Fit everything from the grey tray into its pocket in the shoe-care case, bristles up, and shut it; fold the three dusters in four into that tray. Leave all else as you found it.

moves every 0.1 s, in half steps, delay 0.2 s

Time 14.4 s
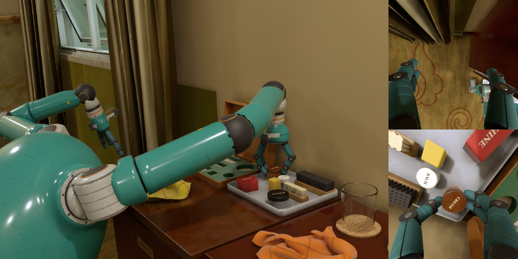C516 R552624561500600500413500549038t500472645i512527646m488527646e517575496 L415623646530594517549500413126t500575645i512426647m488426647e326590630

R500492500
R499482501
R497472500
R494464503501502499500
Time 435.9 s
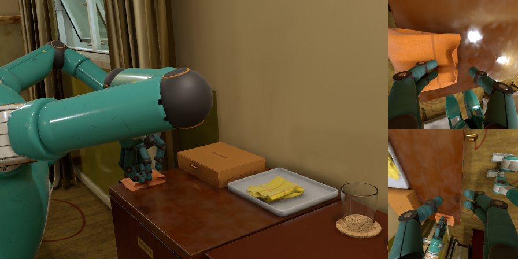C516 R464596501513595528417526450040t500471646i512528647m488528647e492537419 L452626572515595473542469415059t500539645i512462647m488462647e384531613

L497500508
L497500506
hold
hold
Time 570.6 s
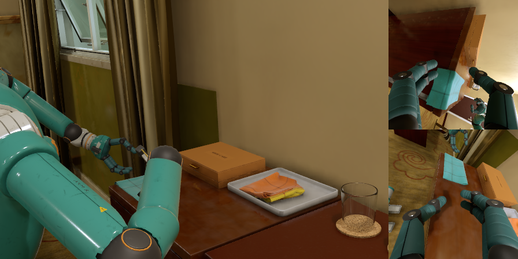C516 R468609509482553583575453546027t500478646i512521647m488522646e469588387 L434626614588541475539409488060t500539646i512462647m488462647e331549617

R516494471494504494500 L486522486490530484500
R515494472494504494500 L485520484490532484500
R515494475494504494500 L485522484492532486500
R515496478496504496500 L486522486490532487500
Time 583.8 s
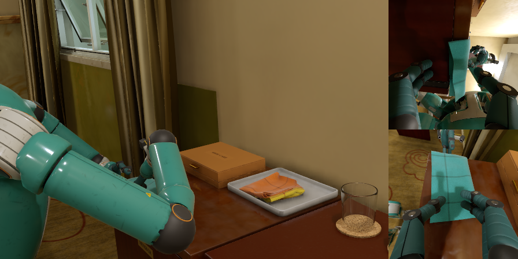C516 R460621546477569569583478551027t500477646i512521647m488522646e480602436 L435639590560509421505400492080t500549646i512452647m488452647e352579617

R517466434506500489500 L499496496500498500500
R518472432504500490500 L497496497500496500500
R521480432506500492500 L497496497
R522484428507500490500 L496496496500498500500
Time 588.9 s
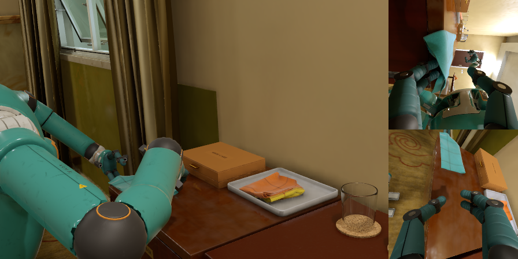C516 R475606496494561579574450545027t500477646i512521647m488522646e466573377 L432628589559509420505400493054t500536646i512464647m488465647e347571619

L500502500t500495500i500506500m500505500
Lt500494500i500506500m500505500
L500502500t500494500i500506500m500505500
L501504499t500494500i500506500m500505500
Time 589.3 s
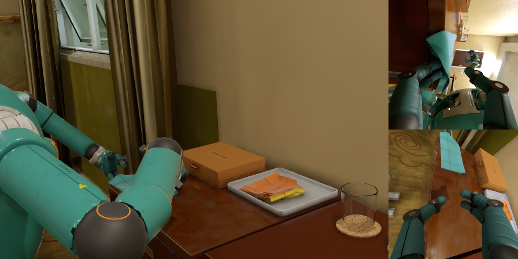C516 R475606496494561579574450545027t500477646i512521647m488522646e466573377 L432628589559509420505400493043t500530646i512470647m488471647e347571619

Lt500494500i500506500m500505500
Lt500494500i500506500m500505500
Lt500494500i500506500m500505500
Lt500494500i500506500m500505500
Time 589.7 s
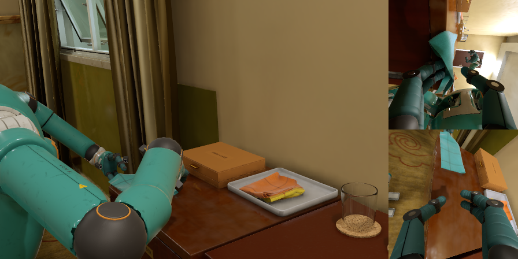C516 R475606496494561579574450545027t500477646i512521647m488522646e466573377 L432629589559509420505400493028t500522646i512478647m488477647e347571619

Lt500494500i500506500m500505500
Lt500494500i500506500m500505500
Lt500494500i500506500m500505500
Lt500494500i500506500m500505500
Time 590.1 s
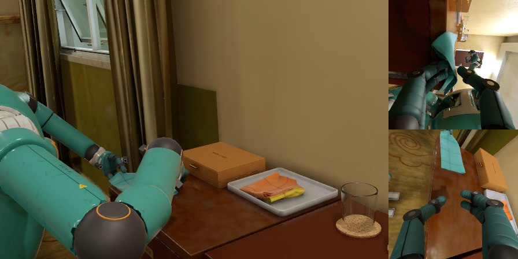C516 R475606496494561579574450545027t500477646i512521647m488522646e466573377 L432629589559509420505400493014t500515646i512485647m488483647e347571619

Lt500494500i500507500m500506500
Lt500494500i500507500m500506500
Lt500494500i500507499m500506500
Lt500497499i500509498m500507499
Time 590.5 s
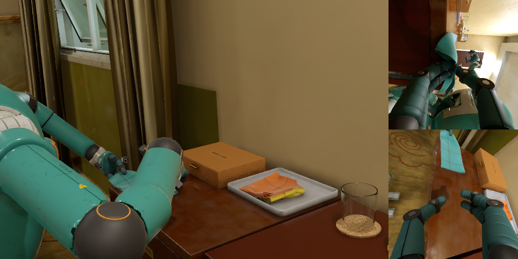C516 R475606496494561579574450545027t500477646i512521647m488522646e466573377 L432629589559509420505400493002t500509646i512491648m488488647e347571619

Li500505498m500508499
Lm500509499
Lm500509498
Lt500491497i500509497m500506497
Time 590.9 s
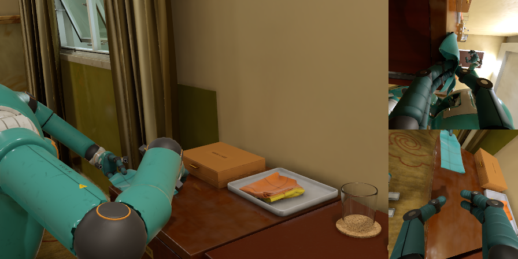C516 R475606496494561579574450545027t500477646i512521647m488522646e466573377 L432629589559509420505400493001t500510648i512492649m488491648e347571619

Lt500486494i500513495m500509495
Lt500481491i500516493m500512493
hold
hold
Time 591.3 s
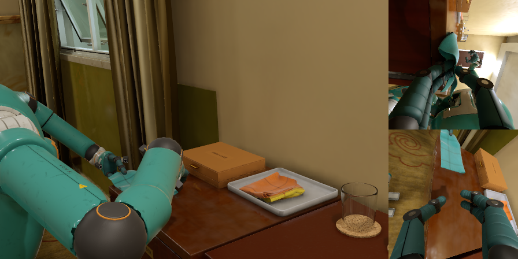C516 R475606496494561579574450545027t500477646i512521647m488522646e466573377 L432629589559509420505400493000t500510647i512492649m488493648e347571619

hold
L499498501503500500500
L497494506504500501500
L497486514510502504500
L497480520513504507500
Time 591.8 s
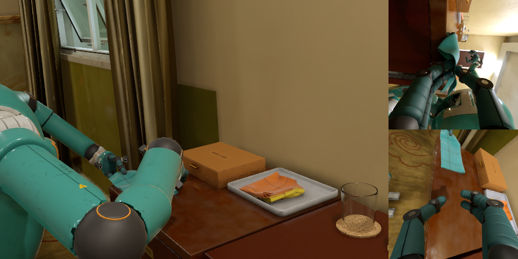C516 R475606496494561579574450545027t500477646i512521647m488522646e466573377 L432629589559510420505400492000t500509647i512492649m488493648e347571619

L495474524515504510500
L494474523517504512500e493452504
L493474521518502510500e491448503
L495476518518502510500
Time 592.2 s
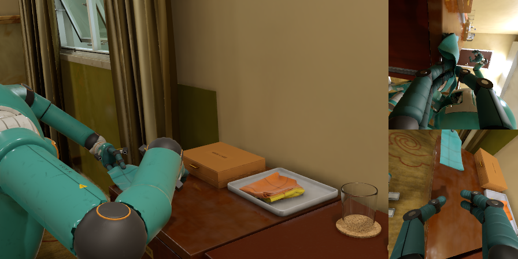C516 R475606496494561579574450545027t500477646i512521647m488522646e466573377 L431625593557519420510402484000t500509647i512492649m488493648e345565620

L494476517518502513500
L495476515518502513500
L495474515518502513500
L495474515518502513500
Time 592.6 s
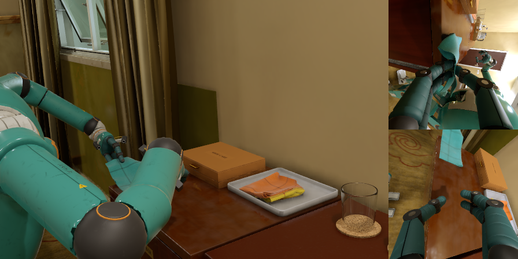C516 R475606496494561579574450545027t500477646i512521647m488522646e466573377 L430620597553534423518406470000t500509647i512492649m488493648e343555620

L495474515520502512500
L497476514520502512500
L495476515518502513500
L494476514518502513500
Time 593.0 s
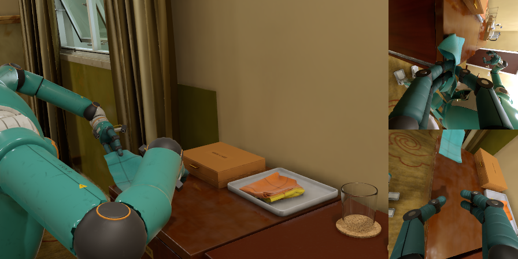C516 R475606496494561579574450545027t500477646i512521647m488522646e466573377 L428614601548551429526414456000t500509647i512492649m488493648e341547619

L494476514518502513500
L495476515517500512500
L496476513517500512500
L497478511515502510500
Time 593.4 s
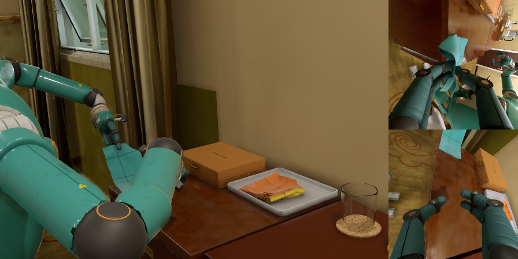C516 R475606496494561579574450545027t500477646i512521647m488522646e466573377 L427610604541565436534424445000t500509647i512492649m488493648e339542618

L497484508513502507500
L499490504507502504500
L500496503503500503500
hold
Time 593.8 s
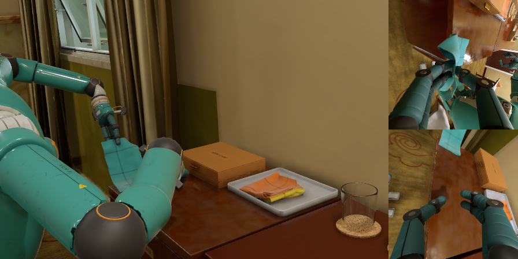C516 R475606496494561579574450545027t500477646i512521647m488522646e466573377 L426606606536574443538432437000t500509647i512492649m488493648e338539618

hold
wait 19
L501498499503502500500
L503498494506504503500
L506498492510506504500
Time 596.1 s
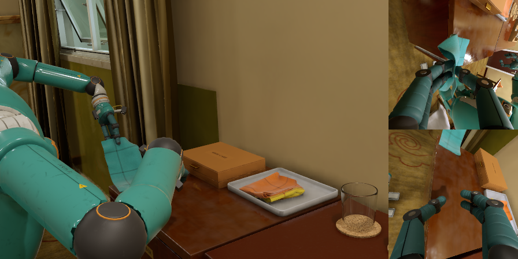C516 R475606496494561579574450545027t500477646i512521647m488522646e466573377 L426606606536574443539433437000t500509647i512492649m488493648e338538617

L507498487513510507500
L509496486515512510500
L510496485518510510500
L510498482518508510500
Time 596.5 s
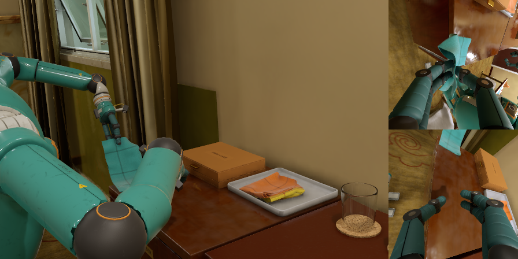C516 R475606496494561579574450545027t500477646i512521647m488522646e466573377 L427605605531579447537438431000t500509647i512492649m488493648e340538618

L510500479518506510500
L512502478521502510500
L512502475521500510500
L512502475521500510500
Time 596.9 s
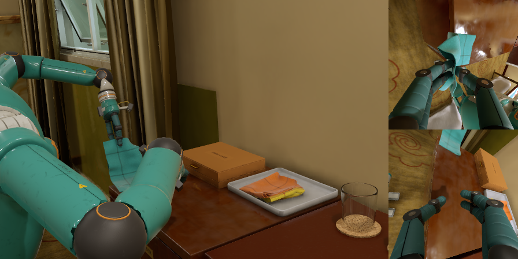C516 R475606496494561579574450545027t500477646i512521647m488522646e466573377 L429605601521587456537451421000t500509647i512492649m488493648e344537618

L512504475521500510500
L512508475520500509500e533492499
L512510475520500509500e538492499
L512510475521500510500e542494498
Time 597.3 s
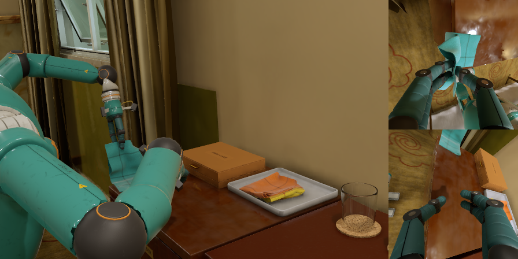C516 R475606496494561579574450545027t500477646i512521647m488522646e466573377 L431606596514594470540467415000t500509647i512492649m488493648e350537619

L512510475521500510500
L513512473521500510500
L512512475521500507500
L512514475520500509500
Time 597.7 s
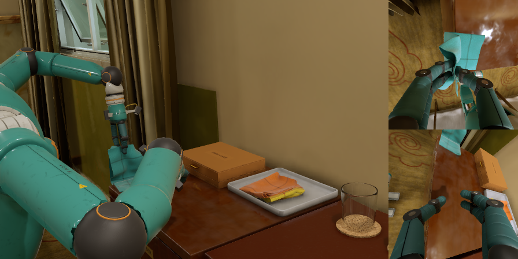C516 R475607496494561579574450545027t500477646i512521647m488522646e466573377 L434608591507599485542483411000t500508647i512492649m488493648e359535619

L512516475520500509500
L512518478518500507500
L509520478517500509500
L509524478515500507500
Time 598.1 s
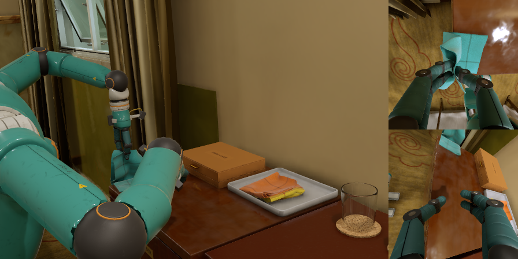C516 R475606496494561579574450545027t500477646i512521647m488522646e466573377 L436611586501600500543500410000t500508647i512492649m488493648e370536617

L510524479515500507500
L510524479515500507500
L510524482518500507500
L509526483518500507500
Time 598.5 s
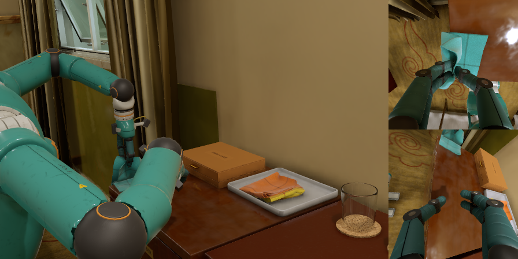C516 R475606496494561579574450545027t500477646i512521647m488522646e466573377 L438616582495599512542513410000t500508647i512492649m488493648e381538614

L507524485517500509500
L504518487513500507500
L504510493508500503500
hold
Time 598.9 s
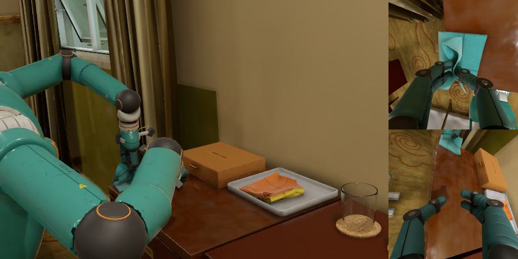C516 R475606496494561579574450545027t500477646i512521647m488522646e466573377 L440621579490597523541525413000t500508647i512492649m488493648e393540610

L500502500
hold
hold
hold
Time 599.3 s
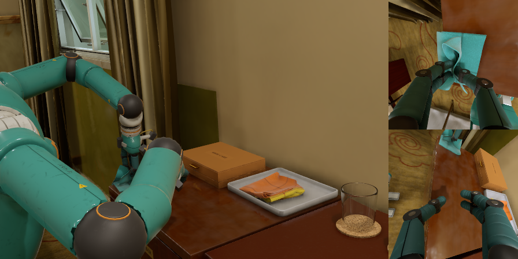C516 R475606496494561579574450545027t500477646i512521647m488522646e466573377 L440623578487595528541531414000t500508647i512492649m488493648e396541608

L499500499501500501500
L500500497506500503500
L501502496510500504500
L503502494514500506500
L504502493515500507500
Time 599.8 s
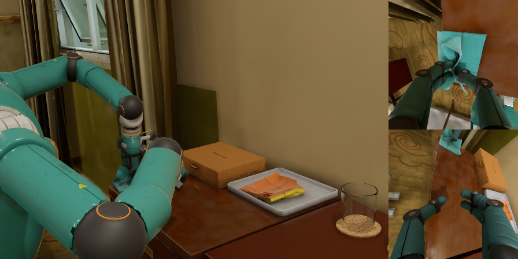C516 R475606496494561579574450545027t500477646i512521647m488522646e466573377 L440623577486594531540534415000t500508647i512492649m488493648e397541608

L504502493517500509500e540498470
L503504492517500509500
L504502490520500509500
L503504492520500509500
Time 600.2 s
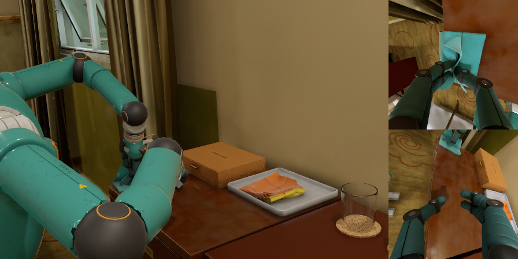C516 R475607496494561579574450545027t500477646i512521647m488522646e466573377 L441624576481589541538546419000t500508647i512492649m488493648e404542603

L503504492517500509500
L504504493515500507500
L504502493515500507500
L501502496511500506500e522498474
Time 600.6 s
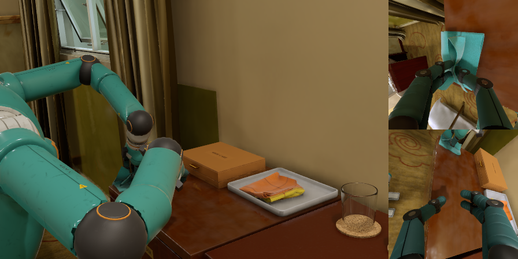C516 R475606496494561579574450545027t500477646i512521647m488522646e466573377 L442624575475581552535558426000t500508647i512492649m488493648e412543596

L500502497506500503500
L501500499503500500500
hold
hold
